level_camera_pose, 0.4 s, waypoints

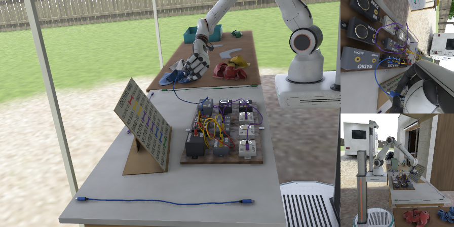R 25 488 1728, -75 65 -17, 41 24 -88, 0, tips 24 51 154, 26 79 156, 9 64 88, -14 60 80, -31 59 72. Base. Camera 687, -4 36 93, 99 11 0
R506622682425565483541524412000t500500500i500500500m500500500r500500500l500500500 B500500500

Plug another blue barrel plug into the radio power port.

R520636675428567481529505405000t502509496i502491495l501500500
